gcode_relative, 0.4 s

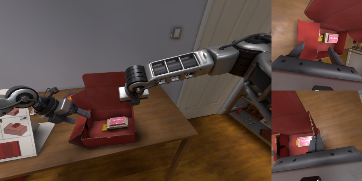R 491 -96 178, 53 -4 -85, -4 -100 2, 2. L 486 146 129, 20 -49 -85, -24 -87 44, 80. Base. Head -14 34. Camera 126 -22 493, 80 -20 -56, -25 -97 0

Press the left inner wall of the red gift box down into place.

T1 G91 G1 X0.0 Y0.0 Z0.0 A0.0 B0.0 C0.0 S0.0
T2 G91 G1 X0.8 Y24.3 Z-41.2 A-12.7 B1.7 C-4.0 S80.0
